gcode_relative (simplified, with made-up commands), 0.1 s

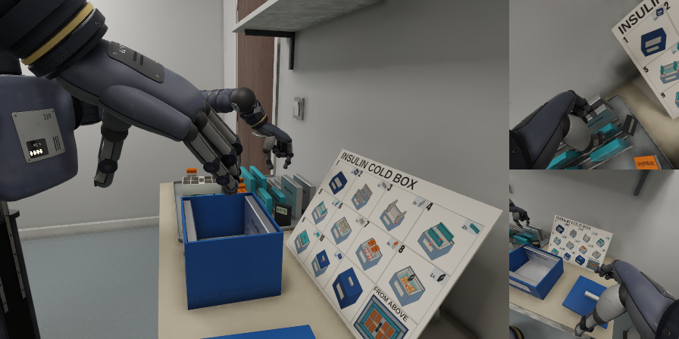R 597 -382 344, -15 38 -91, 93 38 0, 96, tips 15 -12 123, 21 106 124, 4 106 125, -13 107 122, -28 104 102. L 677 251 189, 2 1 -100, -92 -39 -2, 17, tips 15 -24 124, 15 -70 125, 6 -43 74, -10 -41 66, -22 -39 60. Base. Camera 723 -671 435, -12 95 -27, 99 13 2

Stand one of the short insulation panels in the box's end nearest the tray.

T2 G91 G1 X10.5 Y18.9 Z-5.9 A0.6 B-1.6 C-0.2 S17.5
